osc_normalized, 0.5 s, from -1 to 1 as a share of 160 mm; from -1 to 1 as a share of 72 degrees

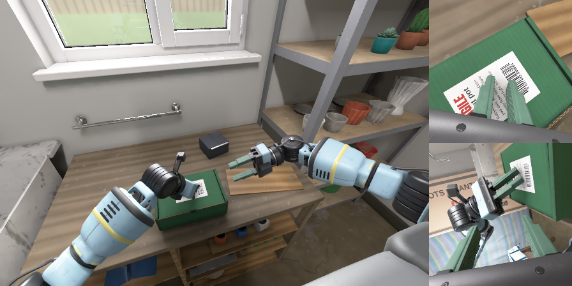R 514 -202 187, 3 96 -27, 0 -27 -96, 60. L 564 -61 95, 40 -42 -81, -72 -70 0, 18. Base. Camera 162 -25 626, 74 -23 -63, -29 -96 0

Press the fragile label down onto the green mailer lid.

[0.000, 0.000, 0.000, 0.000, 0.000, 0.000, -0.09, -0.001, -0.119, 0.122, 0.000, 0.000, 0.000, 0.68, 0.000, 0.000, 0.000]
